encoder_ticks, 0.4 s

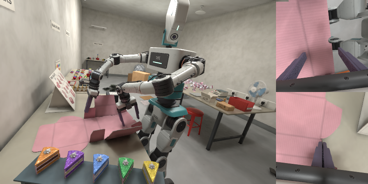R joints 82 22 -106 73 76 -62 58, 592 -131 807, 24 0 -97, -1 -100 0, 2. L joints 72 17 -103 91 92 -79 -16, 321 37 778, -34 1 -94, -94 1 34, 106. Torso joints 385. Base. Camera 713 723 1236, -50 -82 -29, -87 48 13
2979,2301,846,2875,2910,1345,2703,2,2871,2237,880,3087,3091,1153,1863,106,385,0,0,2048

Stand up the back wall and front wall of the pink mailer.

2978,2299,845,2874,2907,1346,2704,0,2904,2242,762,3298,2767,1243,2164,100,386,0,0,2048
